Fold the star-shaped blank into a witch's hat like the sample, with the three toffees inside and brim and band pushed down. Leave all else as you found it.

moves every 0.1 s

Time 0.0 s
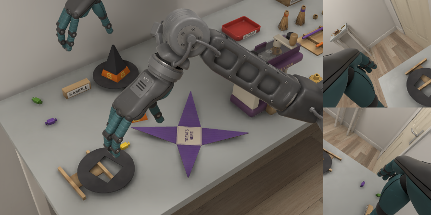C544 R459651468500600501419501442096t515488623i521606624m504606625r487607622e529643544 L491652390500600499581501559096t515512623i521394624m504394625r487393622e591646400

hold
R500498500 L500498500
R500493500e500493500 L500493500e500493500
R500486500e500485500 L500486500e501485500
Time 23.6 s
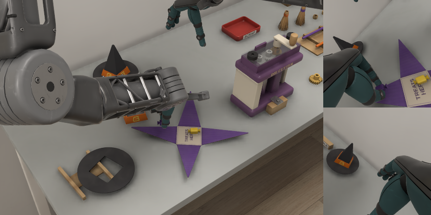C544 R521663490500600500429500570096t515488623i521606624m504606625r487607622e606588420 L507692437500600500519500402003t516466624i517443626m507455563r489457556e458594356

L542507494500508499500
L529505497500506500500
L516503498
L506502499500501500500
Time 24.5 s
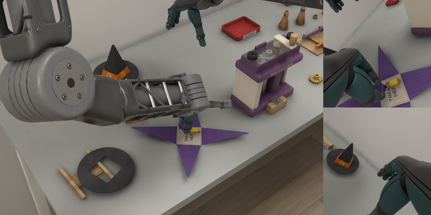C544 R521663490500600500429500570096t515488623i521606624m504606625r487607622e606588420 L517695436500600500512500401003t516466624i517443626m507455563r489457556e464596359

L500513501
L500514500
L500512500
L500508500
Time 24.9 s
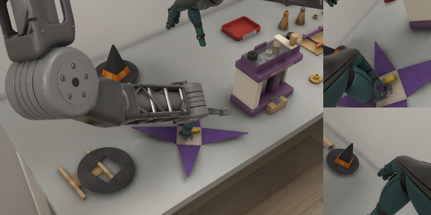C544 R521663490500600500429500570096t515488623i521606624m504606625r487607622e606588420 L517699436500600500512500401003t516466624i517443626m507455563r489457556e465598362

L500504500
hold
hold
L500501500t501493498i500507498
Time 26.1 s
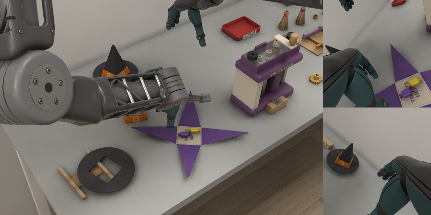C544 R521663490500600500429500570096t515488623i521606624m504606625r487607622e606588420 L505691440500600502508502400032t515485625i515421626m507456569r490460563e457595357

L450495517503506500500m500500505r500500503e457501500
L449496517503506500500m500500504e454500504
L448497518503506500500r500500501
L449498518503507500500
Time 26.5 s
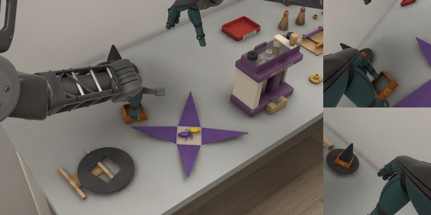C544 R521663490500600500429500570096t515488623i521606624m504606625r487607622e606588420 L483690448501600507499507400033t516486624i515420626m507456574r490460566e438595358

L448499518502508500500
L449499517502508500500
L448500517502508500500
L448500516501508500500
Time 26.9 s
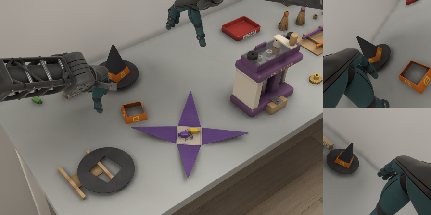C544 R521663490500600500429500570096t515488623i521606624m504606625r487607622e606588420 L461689456502600509487510401033t516486624i515420626m507456574r490460566e419592364

L448501516500508500500
L449502516499508500500
L449503515498507500500
L448504515497507500500
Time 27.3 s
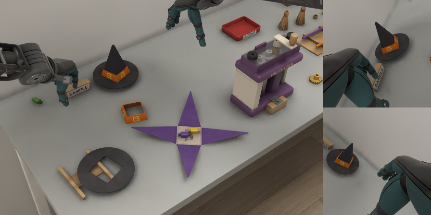C544 R521663490500600500429500570096t515488623i521606624m504606625r487607622e606588420 L442690462502600508477508403033t516486624i515420626m507456574r490460566e400585375

L448504514497507501500
L450504514496506502500
L454505511496505502500
L464504509496504501500
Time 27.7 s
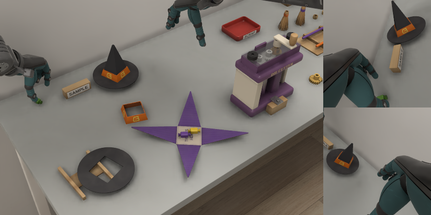C544 R521663490500600500429500570096t515488623i521606624m504606625r487607622e606588420 L419692467500600502468502405033t516486624i515420626m507456574r490460566e387577389

L476502505497503501500
L489501503
hold
hold
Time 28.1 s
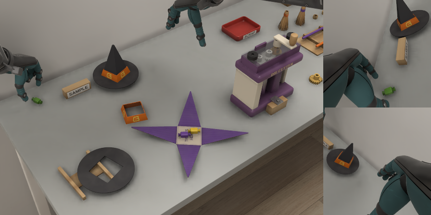C544 R521663490500600500429500570096t515488623i521606624m504606625r487607622e606588420 L414692468500600500466500406033t516486624i515420626m507456574r490460566e384574395

hold
L500500500
hold
L501502500t500495500i500505500
L502504500500499500500
L503508499i500506500
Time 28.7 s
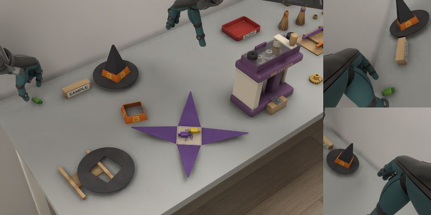C544 R521663490500600500429500570096t515488623i521606624m504606625r487607622e606588420 L415693468500600500466500406028t516483625i515424626m507456574r490460566e384575395

L503512498500499500500t500496500i500506500
L502515499500499500500t500496500i500506500
L502515500t500496500i500507500
L501513500t499496500i499507500
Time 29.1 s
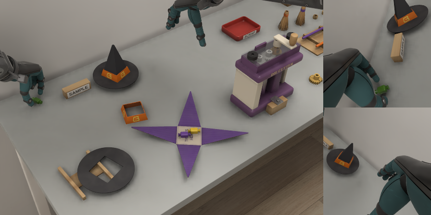C544 R521663490500600500429500570096t515488623i521606624m504606625r487607622e606588420 L416699468500600500467500405020t516478625i515431626m507456574r490460566e388580395

L500510500t499496500i500507500
L499507500t499495500i500507500
Lt500495500i501507500
Lt500494500
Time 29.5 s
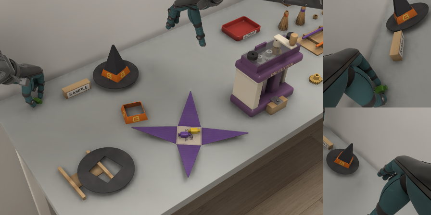C544 R521663490500600500429500570096t515488623i521606624m504606625r487607622e606588420 L416701469501600501467501406011t515474625i515439626m507456574r490460566e389582395

L499505496t500494500
Lt500495500
Lt500494500
Lt500494499
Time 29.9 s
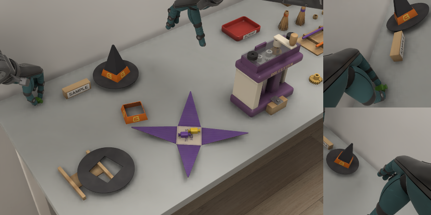C544 R521663490500600500429500570096t515488623i521606624m504606625r487607622e606588420 L416701469501600501467501406005t515468625i516440626m507456574r490460566e389582395

Li501508497m499500499
Lt501492497i502513496m500500497r500500498
Lt501489496i503517494r500500497
Lm500500497r500500497
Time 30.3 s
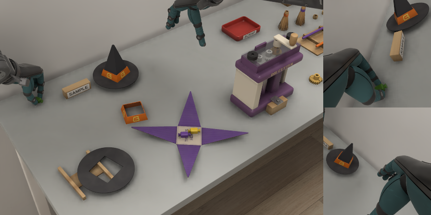C544 R521663490500600500429500570096t515488623i521606624m504606625r487607622e606588420 L416701469501600501467501406002t515466624i516442626m507456572r490460564e389582395

L499502495t501488496m500500497r500500497
L500497495m500500497r500500497
L506490495499499500500m500500497r500500497
L516483495500498500500
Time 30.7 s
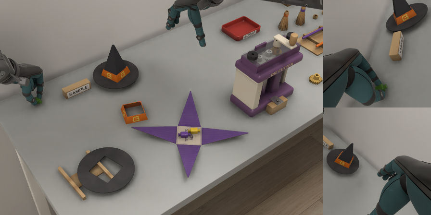C544 R521663490500600500429500570096t515488623i521606624m504606625r487607622e606588420 L416700468500600500468500405002t515467624i516443626m507456569r490460561e388580394

L529483490500496500500m500500497r500499497
L541486485500495500500e511504475
L548489484500494500500e516509476
L550491484500494500500i502514495m500500497r500499499e521513475
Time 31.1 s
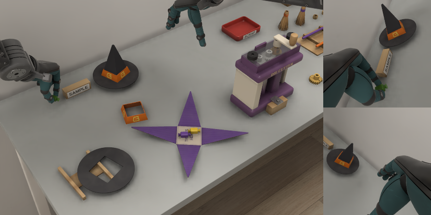C544 R521663490500600500429500570096t515488623i521606624m504606625r487607622e606588420 L432693462500600500474500403002t515467624i516443626m507456566r490459557e392582384

L552493483500494500500e526515476
L552494482500494500500
L552495483500494500500m500499499r500499499
L552496482500494500500
